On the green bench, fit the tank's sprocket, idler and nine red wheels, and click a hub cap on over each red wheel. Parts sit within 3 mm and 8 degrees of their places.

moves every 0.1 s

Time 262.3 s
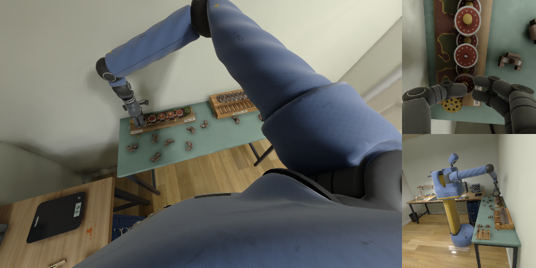C557 R407665381499600502527502404009t500485650i515517660m485517660e506535384 E484557

Rt500494514m500500501
R501517492t500488515i500504501m500505501
R501504492t500486516i500505501e500500500
R501489492497500499500t500481517i500506500m500507500
R498483492498504499500t500472513i500512500m500512500
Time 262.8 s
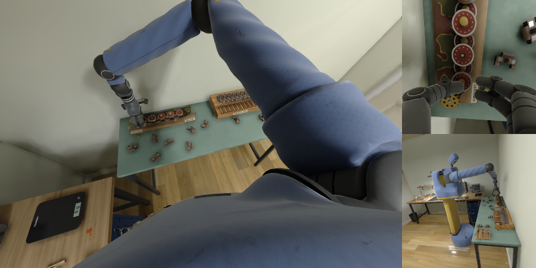C557 R408662379500600501527501404020t500479659i515522660m485522660e507532383 E484557

R495482492499510499500t500466511i500519509m500519509
R492485488499514500500t500473511i500518516m500518516
R491489486499516500500t500492509
R491494486500518500500t500504505
R491497488500518500500t500506502i500504504m500504504e488497495
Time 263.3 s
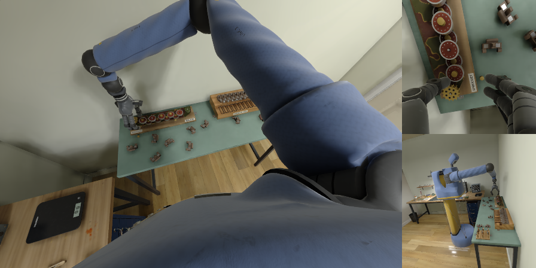C557 R404656373500600500498500400072t500449678i515543676m485544676e506532382 E484557

R492499489500518500500m500503502e485491493
R492498489500518500500t500502499e488498495
R492499488500518500500e493506498
R493501489500518500500
R493501490500518500500
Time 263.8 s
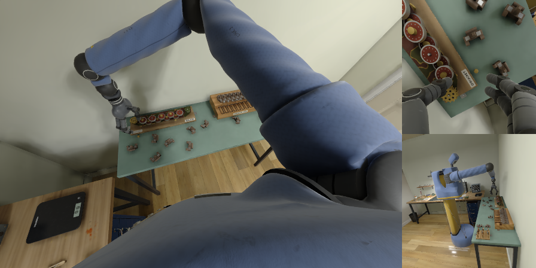C557 R401656368500600500464500407072t500452677i515547678m485546678e501531380 E484557

R493502490500518500500e492503497
R493503489500518500500e488495494
R493504489500518500500e491500496
R494505491500518500500
R494506492500518500500
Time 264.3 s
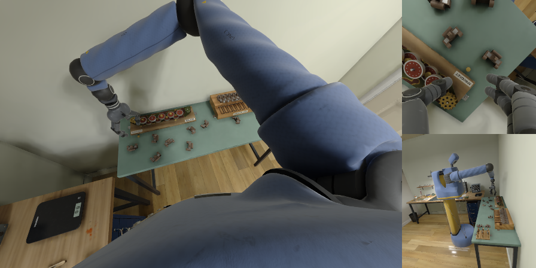C557 R397659363500600500435500424072t500452677i515547678m485546678e497532379 E484557

R495508492500518500500
R495510492500518500500
R495511493500518500500e495515499
R496513493501518500500e491508496
R497514495501517500500e493502497
